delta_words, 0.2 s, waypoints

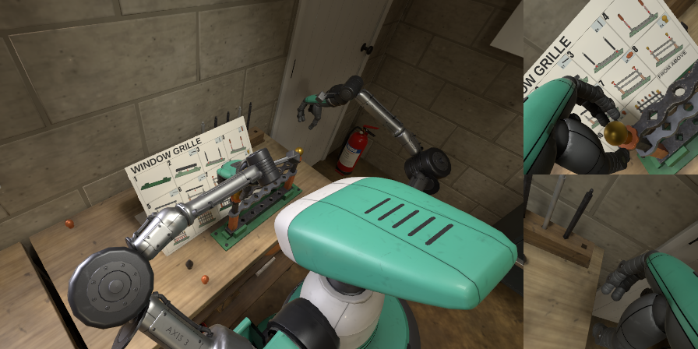R 251 569 845, -4 100 -1, -56 -1 83, 35, tips 15 22 124, 24 72 125, 6 72 125, -10 40 66, -21 39 59. L 19 589 504, 1 100 1, 55 0 -84, 35, tips 15 -22 124, 24 -72 125, 6 -72 125, -10 -40 66, -22 -39 59. Base. Camera 815, 11 71 69, 99 -15 0

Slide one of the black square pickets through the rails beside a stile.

R right 16 down 27 away 17 tipnear 1 cw 6t499500500i500500500m500500500r500500500l500500500 L right 0t500500500i500500500m499499500r500500499l500500500 B500500500
